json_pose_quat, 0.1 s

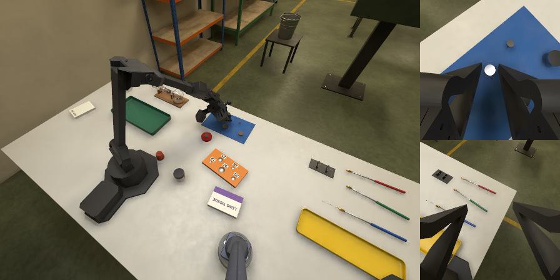R 302 -516 222, 69 25 -69, 45 -89 13, 66. L 502 244 20, 36 -42 -83, -74 -67 2, 24. Camera -94 35 661, 54 28 -79, 47 -89 0
{"right": {"position": [0.302, -0.516, 0.222], "rotation": [0.033, -0.887, -0.236, -0.395], "gripper": 0.066}, "left": {"position": [0.502, 0.244, 0.020], "rotation": [0.125, 0.877, -0.385, 0.259], "gripper": 0.024}}

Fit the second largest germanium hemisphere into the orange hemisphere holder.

{"right": {"position": [0.302, -0.516, 0.223]}, "left": {"position": [0.503, 0.244, 0.020], "rotation": [0.125, 0.877, -0.385, 0.260], "gripper": 0.030}}
